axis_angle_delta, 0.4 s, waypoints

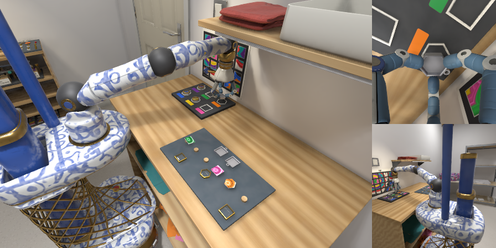R 671 -113 51, 0 1 -100, 100 0 0, 32, tips 0 -25 132, 21 11 133, -21 11 133. Base. Camera 66 -732 556, 42 66 -63, 84 -55 -2

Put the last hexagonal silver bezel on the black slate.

position: 0.4 0.1 -0.7; rotation: -0.46 -0.89 -0.05 0.5; gripper: 1.7; thumb: 0.0 0.6 -0.3; index: -1.0 -0.5 -0.5; middle: 1.0 -0.5 -0.5
base: 0.0 0.0 0.0
